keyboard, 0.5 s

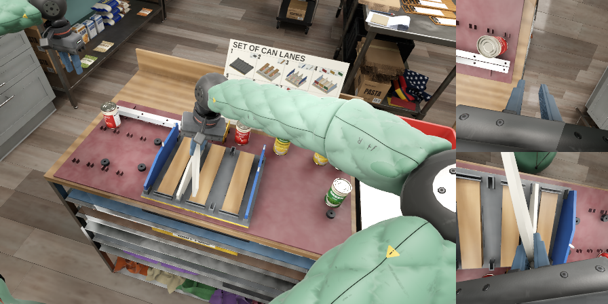R -49 606 530, -22 98 -3, -97 -22 -8, 8. L -474 561 829, 0 100 0, -96 0 27, 26. Camera 756, 5 75 66, 100 -7 0

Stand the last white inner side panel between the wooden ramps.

R> d82 f28 w7 e18 j3 x8
